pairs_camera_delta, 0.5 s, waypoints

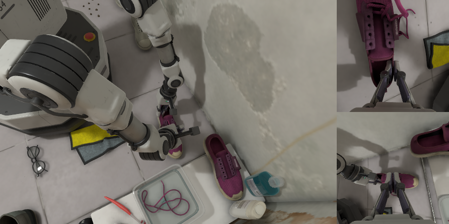R 44 64 767, 38 -14 91, 35 94 0, 3. L -37 6 962, -26 64 72, -93 2 -36, 3. Camera 947, 5 -40 -91

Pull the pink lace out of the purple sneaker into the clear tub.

R: position x=+1 y=+0 z=-2 rotation rx=-0.1 ry=+0.0 rz=+0.0 grip=-2 | L: position x=+0 y=+0 z=+0 rotation rx=-0.7 ry=+0.4 rz=-0.7 grip=-3
